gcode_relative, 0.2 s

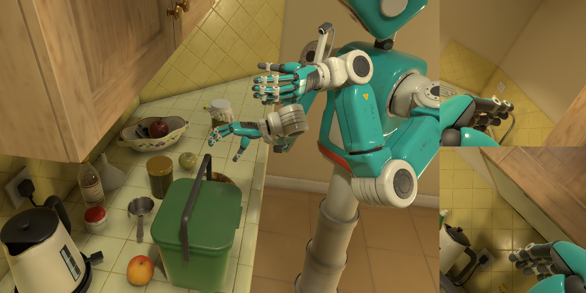R 366 -97 1266, 59 -21 -78, 62 -51 60, 57, tips 10 -3 82, 14 64 83, 3 65 83, -8 65 80, -19 65 69. L 391 34 1500, 72 -70 2, -69 -72 -5, 63, tips 10 8 81, 14 -69 82, 3 -70 83, -8 -70 80, -19 -69 68. Camera 720 407 1716, -46 -67 -58, -83 56 0

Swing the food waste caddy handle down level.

T1 G91 G1 X9.8 Y-3.7 Z-13.5 A0.0 B0.0 C0.0 S49.5
T1 M100 (thumb) 0.1 1.7 0.6
T1 M100 (index) 0.0 -2.4 0.6
T1 M100 (middle) 0.0 -4.7 0.0
T1 M100 (ring) 0.0 -3.9 -0.1
T1 M100 (little) 0.0 -2.7 0.8
